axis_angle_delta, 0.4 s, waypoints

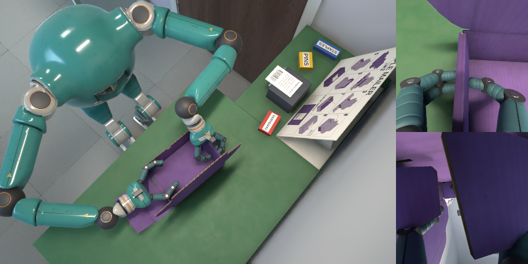R 556 -89 74, 9 98 -18, -99 11 7, 70, tips 0 -43 146, 12 43 146, -12 43 147. L 612 83 16, 61 -5 -79, -7 -100 0, 16, tips 0 19 128, 12 -15 129, -12 -15 130. Base. Camera 817 -140 1159, -26 20 -95, 70 71 -4

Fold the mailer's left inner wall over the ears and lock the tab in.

right position: 0.0 0.1 -1.5; rotation: 0.99 0.08 -0.15 2.5; gripper: 7.1; thumb: 0.0 -0.2 0.0; index: 0.0 0.0 0.0; middle: 0.0 0.0 0.0
left position: 0.2 0.0 0.3; rotation: -0.04 -0.99 -0.10 1.5; gripper: 1.5; thumb: 0.0 0.0 0.0; index: 0.0 0.1 -0.1; middle: 0.0 0.1 -0.1
base: 0.0 0.0 0.0
